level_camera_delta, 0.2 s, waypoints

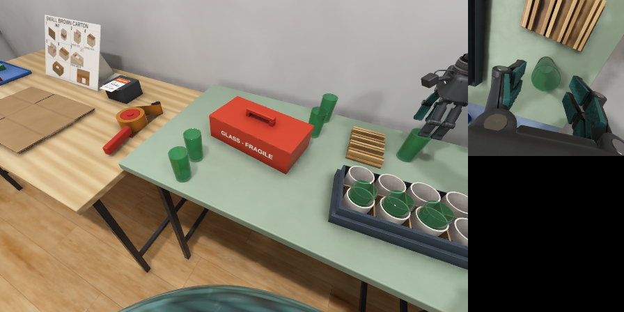R 536 368 496, 0 100 0, 39 0 92, 71. Base. Camera 497, 0 70 71, 100 0 0

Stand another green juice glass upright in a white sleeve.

R501528500500500500500 B500500500
